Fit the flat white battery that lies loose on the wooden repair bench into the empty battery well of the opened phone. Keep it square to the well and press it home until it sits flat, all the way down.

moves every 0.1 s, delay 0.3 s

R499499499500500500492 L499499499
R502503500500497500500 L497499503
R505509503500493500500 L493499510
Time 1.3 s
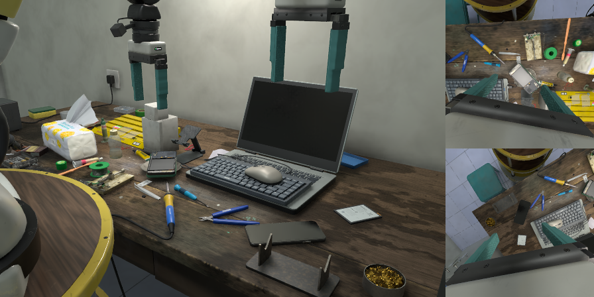C520 R533531415500600500438500578110e470438357 L452556488500600500438500578110e399437438

R510517506500488500500 L488500519
R516525509500485500500 L483500527
R521532511500483500500 L479500534
R523536513501481500500 L477499539
R524538514501479499500 L475499541
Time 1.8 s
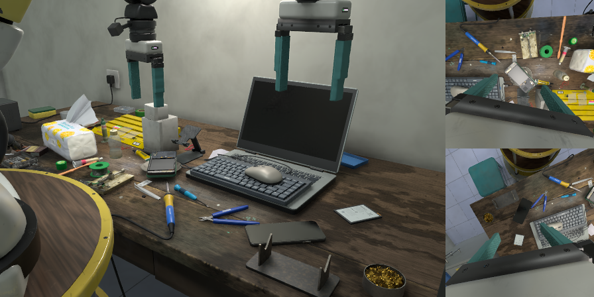C520 R536536417500600500428500569102e474440359 L449556494500600500438500578110e399438440

R524538514500478499500 L475499541
R524538514500477500500 L475499541
R525538513501476500500 L475499542
R524538513501477499500 L475499541
R524538513501477499500 L475499541
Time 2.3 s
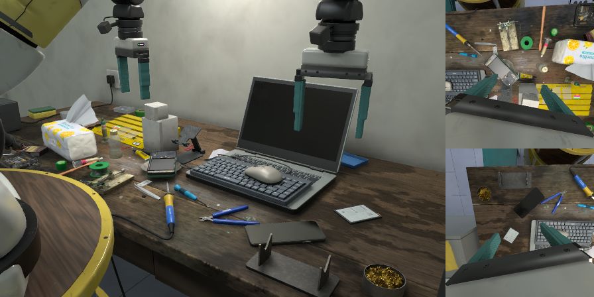C520 R550557425500600499407500536102e488454368 L436556516500600500438500578110e397443450

R523539514501478499500 L476499539
R523540513500479499500 L479499535
R521538511500481500500 L483499528
R518536510501484500500 L488500519
R515530507501487499500 L493499510
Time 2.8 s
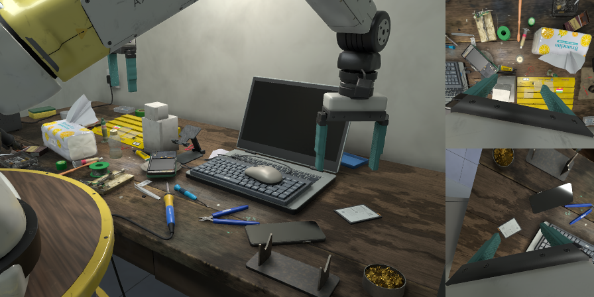C520 R564579433500600500400500492102e502476376 L423556539500600499438500578110e394452462

R510523505500490499500
R506514503500494499500
R503507501501497499500 L500499499
hold
R500500499
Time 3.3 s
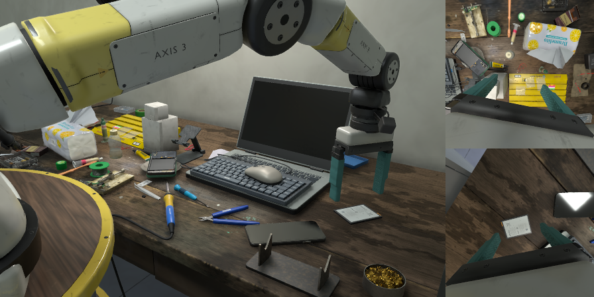C520 R572596438499600499406499467102e509498382 L418556547500600500438500578110e393458468

hold
hold
hold
hold
R499499498
R499498497 L500498497
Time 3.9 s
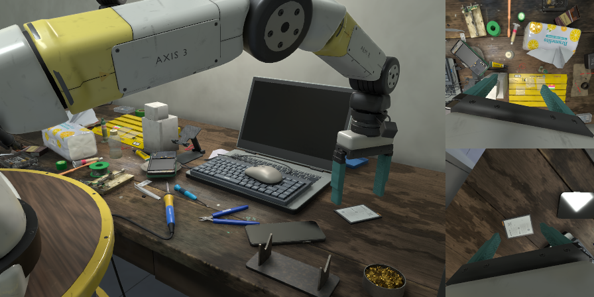C520 R573597439500600500406500465102e510500383 L418556547500600500438500578110e393458468

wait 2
L499499499
hold
R499501499
R500506499
R501511499
R502517499
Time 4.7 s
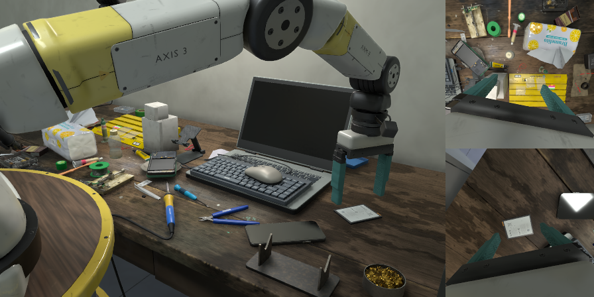C520 R573597438500600500406500465102e510499383 L418556547500600500438500578110e393458467

R502519499500501500500
R500516499
R500510499
R499506499
R499503499
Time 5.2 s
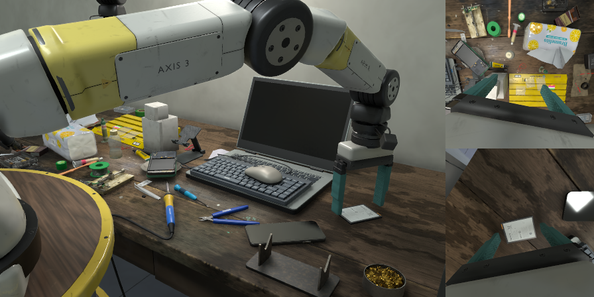C520 R574604438500600500406500466102e511506384 L418556547500600500438500578110e393458467

R499502499
hold
hold
R499500498500500500489
R499498498500500500477
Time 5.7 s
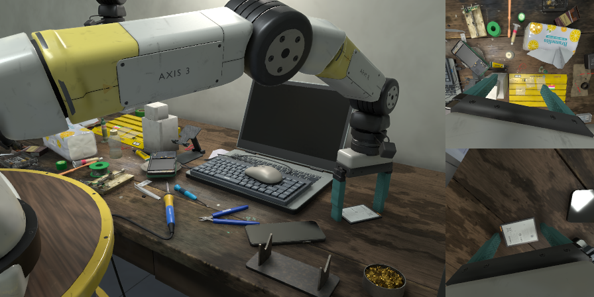C520 R574607438500600500406500466102e511508384 L418556547500600500438500578110e393458467

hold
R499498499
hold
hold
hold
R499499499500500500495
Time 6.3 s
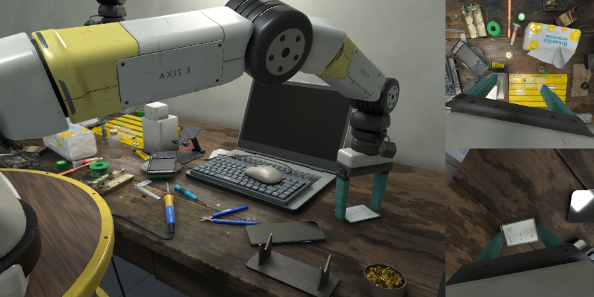C520 R574607438500600500406500466083e511508384 L418556547500600500438500578110e393458467

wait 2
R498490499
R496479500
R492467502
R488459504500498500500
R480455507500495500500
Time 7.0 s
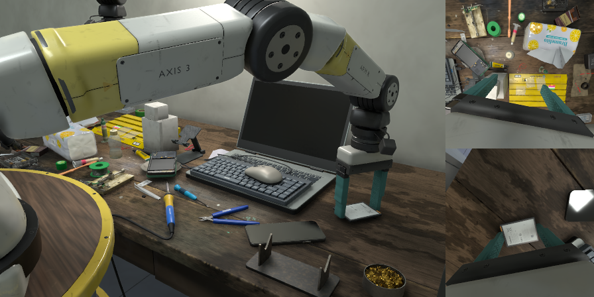C520 R573604439500600500406500466083e511507384 L418556547500600500438500578110e393458467

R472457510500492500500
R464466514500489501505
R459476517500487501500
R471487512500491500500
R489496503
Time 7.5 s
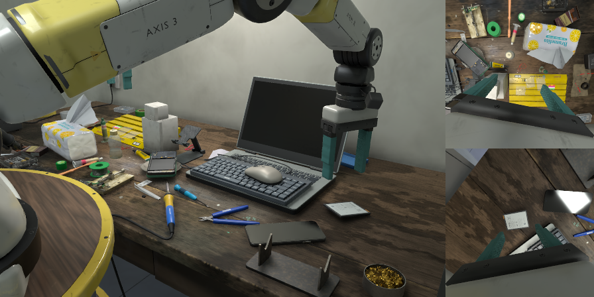C520 R565585443501600500409501459078e505488383 L418556547500600500438500578110e393458467

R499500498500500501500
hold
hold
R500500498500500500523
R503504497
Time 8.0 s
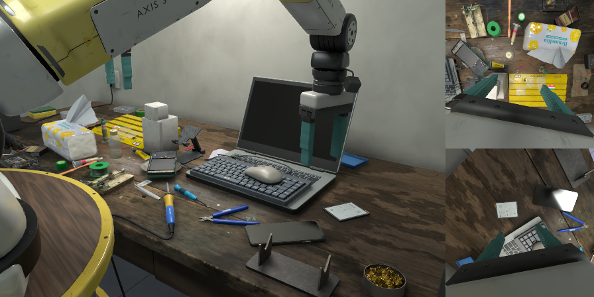C520 R553578448500600500414500448079e500479383 L418556547500600500438500578110e393458467

R508510495
R514518492500502500500
R518525490500504500500
R522531488501505500500
R524534487501506500500
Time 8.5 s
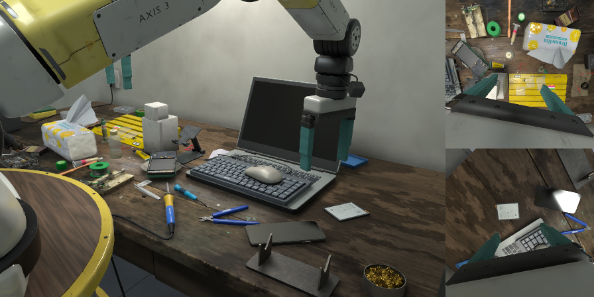C520 R556581447500600500414500449102e502481383 L418556547500600500438500578110e393458467

R519534489500507500500
R512531493500507499500
R505524496500505499500
R502517498500503499500
R500510499
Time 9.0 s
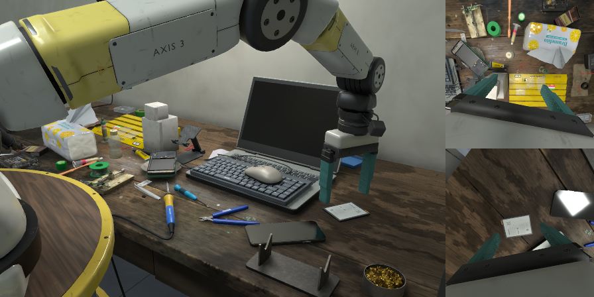C520 R567600441499600500409499459102e508496384 L418556547500600500438500578110e393458467

R499505499
R499502499
hold
hold
R499499499501500500477
